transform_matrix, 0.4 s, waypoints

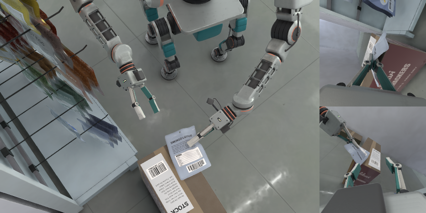R 511 -417 526, 95 10 -31, 29 -69 66, 90. L 672 -293 444, 20 -91 -37, -17 34 -93, 1. Camera 987 -551 1798, -35 13 -93, 37 93 -1
right matrix: 0.145 0.286 0.947 0.511 0.717 -0.690 0.098 -0.417 0.682 0.665 -0.305 0.526; gripper: 0.090
left matrix: -0.965 -0.166 0.203 0.672 -0.249 0.336 -0.908 -0.293 0.082 -0.927 -0.365 0.444; gripper: 0.001

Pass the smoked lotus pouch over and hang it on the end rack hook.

right matrix: -0.073 0.428 0.901 0.454 0.639 -0.673 0.371 -0.407 0.766 0.603 -0.224 0.559
left matrix: -0.856 -0.507 -0.102 0.649 -0.109 0.370 -0.923 -0.292 0.506 -0.779 -0.372 0.507; gripper: 0.000
